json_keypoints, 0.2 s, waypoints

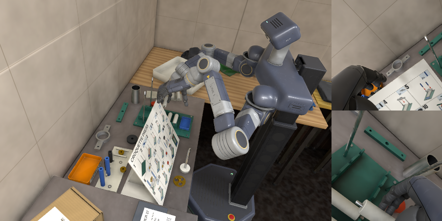R 521 -71 904, -18 -1 -98, 98 7 -18, 19, tips 15 29 124, 24 63 126, 7 63 126, -10 42 56, -22 41 51. L 437 229 1142, 0 0 -100, -100 0 0, 96, tips 15 12 123, 21 -106 124, 4 -106 125, -13 -107 122, -28 -104 102. Base. Camera 343 1035 1744, 12 -77 -63, -97 -23 10
{"right": {"points": [542.5, -70.3, 1022.3, 502.5, -72.7, 907.5, 540.4, -70.0, 900.7], "thumb": [14.6, 29.4, 124.2], "index": [24.0, 62.9, 125.6], "middle": [6.6, 63.1, 125.7], "ring": [-10.3, 41.8, 55.9], "little": [-21.8, 41.2, 50.9]}, "left": {"points": [436.9, 228.6, 1262.2, 378.6, 228.7, 1142.3, 494.6, 228.7, 1142.1], "thumb": [15.0, 12.0, 123.1], "index": [21.1, -105.7, 124.2], "middle": [4.0, -106.2, 125.3], "ring": [-12.5, -106.9, 121.5], "little": [-28.1, -104.4, 102.2]}, "base": [0.0, 0.0, 0.000]}

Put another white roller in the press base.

{"right": {"points": [555.8, -25.1, 1010.6, 522.7, -25.0, 894.6, 546.5, -24.4, 890.3], "thumb": [16.3, 44.2, 120.0], "index": [22.8, 55.5, 123.5], "middle": [6.0, 56.0, 122.4], "ring": [-10.6, 42.1, 55.7], "little": [-21.4, 41.2, 50.7]}, "left": {"points": [436.9, 229.2, 1262.1, 378.8, 229.3, 1142.2, 494.8, 229.3, 1142.0]}}
